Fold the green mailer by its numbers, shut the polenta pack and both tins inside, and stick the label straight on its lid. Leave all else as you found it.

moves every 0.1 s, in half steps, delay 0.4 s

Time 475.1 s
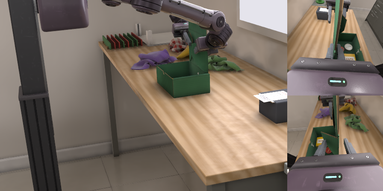C518 R552602694481545587598498522047e498535600 L545602726519546413402500479010e457551797

hold
hold
R494496499501502494500 L494498499501498496500
R487498498503502485500 L487500496504498487500
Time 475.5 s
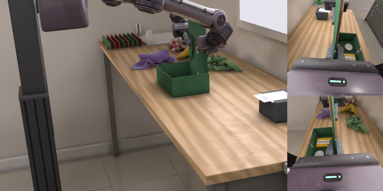C518 R552602695480545587597499523008e499535601 L545602726518545413402500480010e458550797

R473502495508502468500 L472506493508498468500
R458506492511502451500e463502444 L457510490511498451500
R451512491513502442500 L451516491512498445500
R456516492513502442500 L455520490512498445500
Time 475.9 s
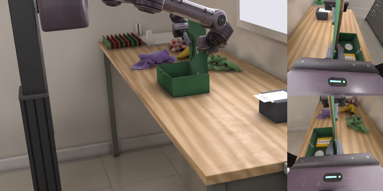C518 R552602695481545587597496524008e498535599 L545602725519546413402503480010e455551799

R464520493513500449500 L464524491511498449500
R471520495512500455500 L470524494510498455514
R479514498508500470500 L479518496506498468500
R487508498505502485500 L487512496502498481500
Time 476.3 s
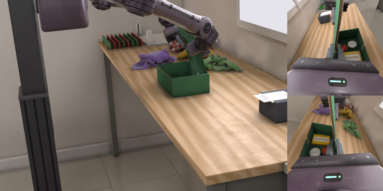C518 R543604693498542591589459521008e488536587 L536604724536543417410540482010e439557807

R494504499503502493500 L490508500500498488500
R496500501 L489504504500496488516
L485496517498498490500
L478492535499500496504
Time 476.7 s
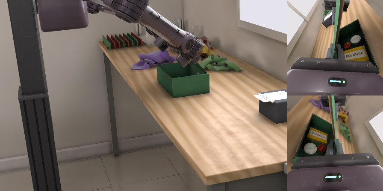C518 R538607692508536593574435518008e484538583 L531608723547536420425564485010e431559809

R498500500502500500500 L464480558500498500500
L453460572502496502508
L460434559512490508500
L480412532522482518511e471430530
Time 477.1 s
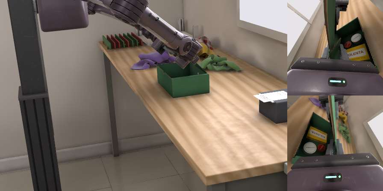C518 R537608692510535593572433518008e483538583 L529609724551532420431570484026e427559810

L493400507527476523500e498442519
L500404490529474525500e530464506
L506434456529474525500
L512466424531474525500
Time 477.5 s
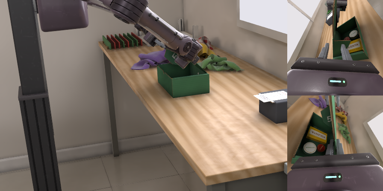C518 R537608693510535593572432518008e483539583 L520598738554540426429568484045e415545819

L516490405529476523500
L516504401524480518500
L509506421519484513500e629492420
L503504451514490508500e584476441
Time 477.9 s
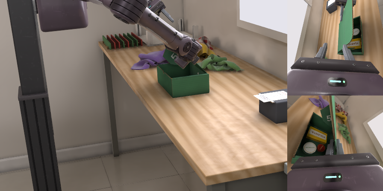C518 R537608693510535593572432517008e484539583 L521581735557561445421559483049e422541819

R498500498 L498502478507494505500e543480469
hold
hold
L498498502
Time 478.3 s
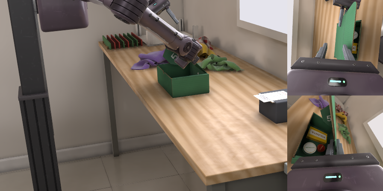C518 R537608693510534593572432517008e484539583 L524581715555577467416551481049e454543803

L498500500
L490508502500504500500
L482518503500506500500
L474528501498504502500
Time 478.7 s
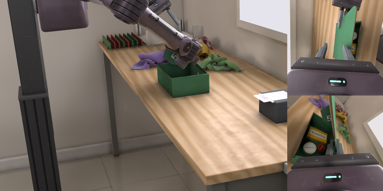C518 R537608693510534593572432517008e483539583 L524581712554579471416550480049e460540800

L467536498499502504500
L473544497499500506500
L480552500500500510500
L494558503498500513500
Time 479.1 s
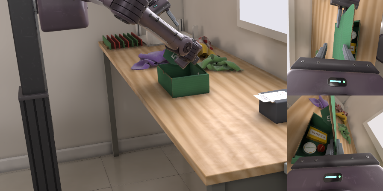C518 R537608692510534593571432517008e483539583 L522584712553579469415550482049e457543801

L507556505499500515500
L516546507500500510500
L518536509501500504493
R496496501503500495500 L509534506502500491500
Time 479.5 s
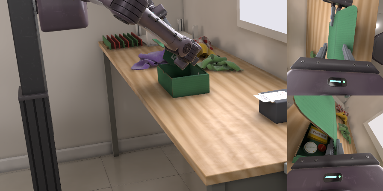C518 R537609692510535593571432518008e484539583 L518593712549581468413545481049e455547802

R490502500504500489500 L501534504506500478500
R485506499505500483500 L494532503508500470500
R482510499506500480500 L492530500508500466500
R482512499506500478500 L490532500508500466500
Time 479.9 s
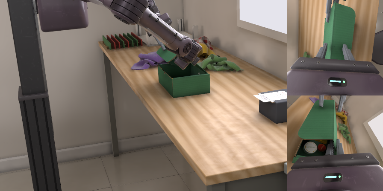C518 R537609692510535593571432518008e484539583 L522601712544583467410540481049e455549800

R484512501506498478514 L490532500506500468500
R484514501508498476500 L490532500506500470500e479508508
R484516501508498476500 L488532500507498472500e495510497
R485512499506498480500 L488526502506498477500e504512491
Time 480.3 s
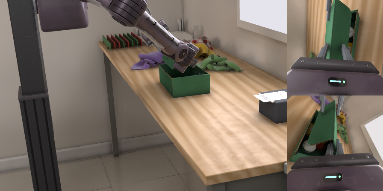C518 R536611691515531594562423515008e482540582 L521607712560574470420558484043e447554804

R488506490504498489500 L491516504504500487500
R488496468 L493508503503500493500
R486482436500500502500e476470470 L494506503501498496500
R485468411500500510504 L494510501501498496500
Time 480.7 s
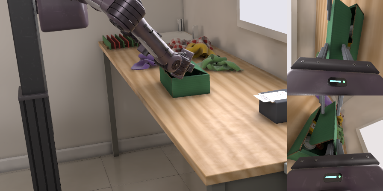C518 R534614691520524595546412513007e481544583 L519613712576559474436576486043e441556806

R491452400496500521500 L494512499501500494500
R493458422494500522500 L489514496499502504508
R496478466498500513500 L482514493494502523500
R497494496 L479514496493500536500
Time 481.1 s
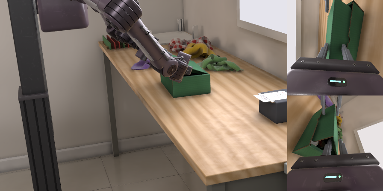C518 R531613681520522595543410512026e475539576 L517615712580554475442580488043e442558804

L482518499491500540500
L486524503493500538500
L487530505497500525500
L490530502
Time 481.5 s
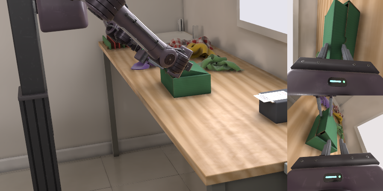C518 R529606667518526595553416513026e468533571 L515618711575561473434574486043e441558805

L494530501
L494526501
L496514501
L496504501
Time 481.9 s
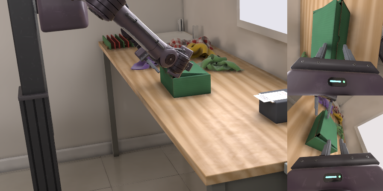C518 R530606668517526595553416513026e468533571 L513623711560574471420558483051e441559804

hold
hold
R526504456496518489504 L505454513495490505500e507482507
R552508413492536477500 L515412528490478512492
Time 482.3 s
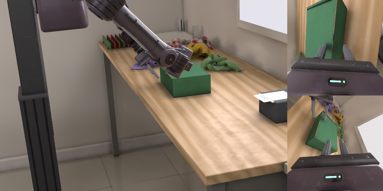C518 R529606668517526595553416513026e468533571 L512628711560575471420557484051e440561804

R559506393493542475500 L533418532485464517500
R559506393493544475500 L547446534480452524487
R562510396491544475500 L555458532477444527500
R564512398491542475500 L555462532477442529481e558496460
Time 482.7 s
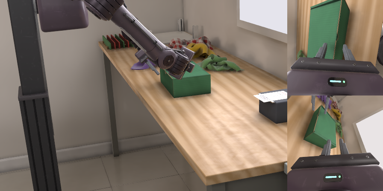C518 R534607661528527592549414510026e466532570 L514622713559576472419555478050e441559804

R565518404493542477500 L553466531477444529500e560488460
R568526408493540477500 L550466529477444527474e559472466
R571534415494536479500 L548466527477444527500e560448474
R574538421494536479500 L548466525479448527500e555434481
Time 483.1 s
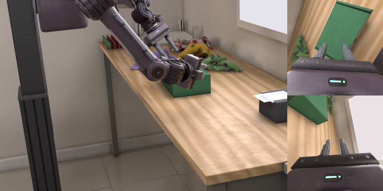C518 R547609637560524576534406502030e461531568 L524610719553582481426534442050e448559800

R577544424494536481500 L536472519483460519500e542442484
R574544429495532483500 L521482514488472512500e526458489
R557532446495526485500 L508490509493486507500e515476493
R534520467496518491500 L499494504498496502500
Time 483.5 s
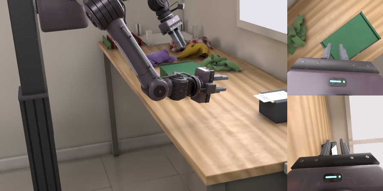C518 R563616616583515554518402500030e466539572 L536603725542590485453508412024e460552794

R515510485499510496500
R504502497 L496498501
hold
hold
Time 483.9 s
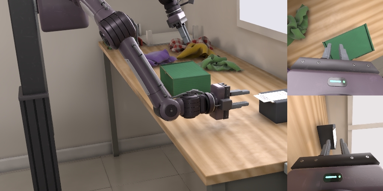C518 R578625601594506534505400501030e473558584 L541600728536592486469497405024e466542792

hold
hold
L496498503
R496496503
hold
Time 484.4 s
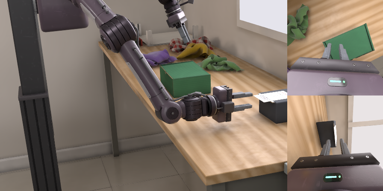C518 R579625600594505533505400501030e473559585 L540600727536592486469498405024e466542792

R498496502
L498500502
R500496502500500498494
R514498508
R529498515
R536498518
R536500516
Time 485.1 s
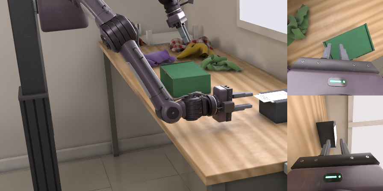C518 R579625601594505532505400501030e473559585 L541600728536592486469498405024e466542792

R527498511
R516496507
R505496505
hold
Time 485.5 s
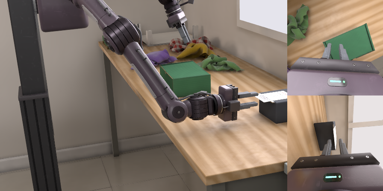C518 R585625603594504533504400501024e476562589 L541600728536592486469498405024e466542792

hold
R496496503500500500476 L496498503
hold
hold
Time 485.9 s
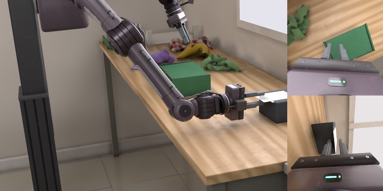C518 R590626604594505533504400501024e478564593 L541600728536592486469498405024e466542792

hold
hold
hold
hold
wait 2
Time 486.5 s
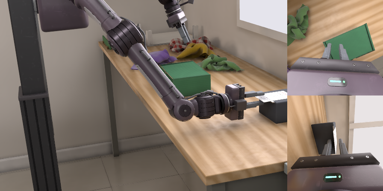C518 R590626604594505533505400501016e478564593 L540600728536592486469498405024e466542792

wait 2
R489470506
R478444512e499428443
R463426528498500502500
R453420542
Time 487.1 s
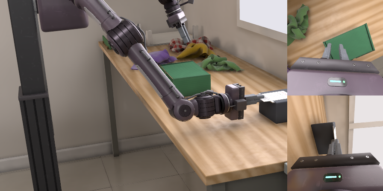C518 R590625604594504533504400501000e478564593 L540600728536592486469498405024e466542792

R449436565500500500500
R449460585500500500500
R450472597500500500500
R448478598500500502500
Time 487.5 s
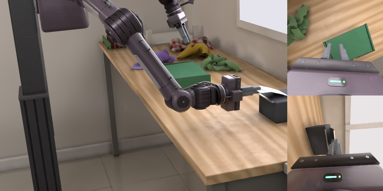C518 R585614608595506532505400502000e474547579 L541600728536592486469498405024e466543792

R445486596e510504508
R441490595500502500500
R439494593
R438500591
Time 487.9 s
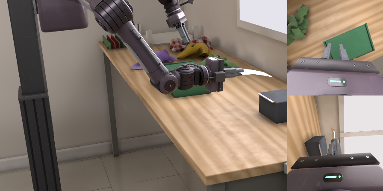C518 R574605627595507531506400502000e471542575 L540600728536592486469498405024e466543792

R438500591500500502500
R439500593e526542540
R438500591500502500500e528550550
R437500594e514562552
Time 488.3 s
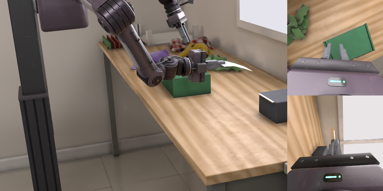C518 R563604645595507530507400502000e473545578 L540600728536592486469498405024e466542792

R436502592e494574552
R436502592500502502500e476584554
R436504592e460590559
R438510591e447588565
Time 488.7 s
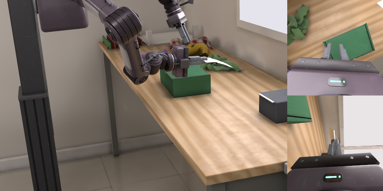C518 R548604668595509529508400502000e478558589 L540600728536592486469498405024e466542792

R439520587498500500500e436584571
R441526585498502500500e429576575
R454522566e436556561
R468516543e453532540
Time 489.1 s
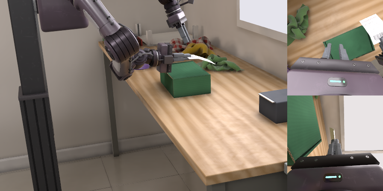C518 R536605686595510528510401501000e473573598 L540600728536592486469498405024e466542792

R483508519e475514519
R495502505
hold
R500498498500500502500
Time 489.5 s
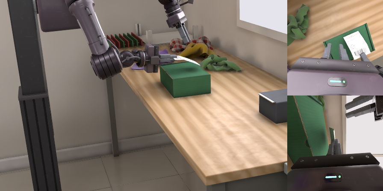C518 R525610704596510527510401502000e459589613 L540600728536592486469498405024e466542792

hold
hold
hold
hold
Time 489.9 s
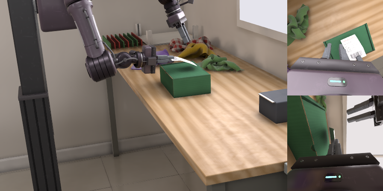C518 R523612706596510527510401502000e455591616 L540600728536592486469498405024e466542792

R498500498
R497500496
R497500496
L498498498
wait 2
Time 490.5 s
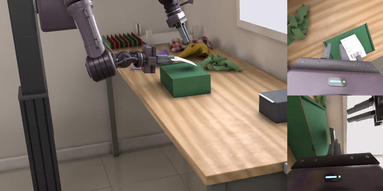C518 R523612706596511527511401502000e455591616 L540600728536592486469498405024e466542792

R498518498501500494500e487506505 L504518469500500498500e513492485
R498536498502500491500e471510510 L511538439501500496500e526498464
R497538496e467510508 L513544428503500493500e527514452
R498530498500500502500e471508506 L511546431501500494500e523522451
R496524499499500504500e480506504 L508558446e512534457
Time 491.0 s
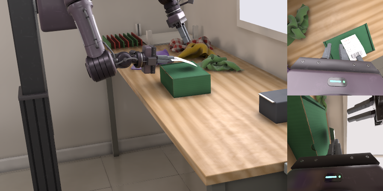C518 R523612706596510527510401502000e455591616 L541600727536592486469498405024e466542791

R494518499499500504500 L505564464499500496500e502540467
R494508501 L501556484
L499538496
L498530500
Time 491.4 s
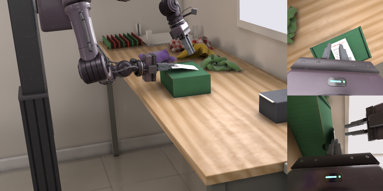C518 R523621706596509527509400501000e447593617 L544613711539591487469500405024e472546780

R496500501500500500514 L496526501
R496496501 L498514500
R496494501
R496494501 L498514500500500502500
